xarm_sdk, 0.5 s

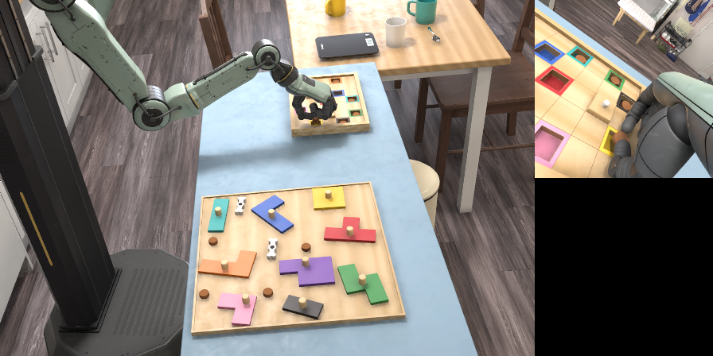R 658 190 835, 2 0 -100, 100 3 2, 4, tips 22 38 128, 24 70 131, 8 52 85, -13 49 76. Base. Camera 747 -1364 1848, -13 78 -61, 99 9 -9
arm.set_servo_cartesian([658.2, 189.6, 835.4, 179.0, 0.1, 91.9])
arm.set_gripper_position(31)
arm.move_thumb(22.2, 37.7, 128.4)
arm.move_index(24.2, 69.7, 130.8)
arm.move_middle(7.8, 52.1, 84.6)
arm.move_ring(-13.4, 48.6, 75.5)
base.move(0.0, 0.0, 0.0)

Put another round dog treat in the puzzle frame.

arm.set_servo_cartesian([657.2, 188.7, 822.0, 178.5, 0.0, 91.9])
arm.set_gripper_position(18)
arm.move_thumb(22.3, 39.0, 127.9)
arm.move_index(24.2, 68.5, 130.3)
arm.move_ring(-13.4, 48.6, 75.4)
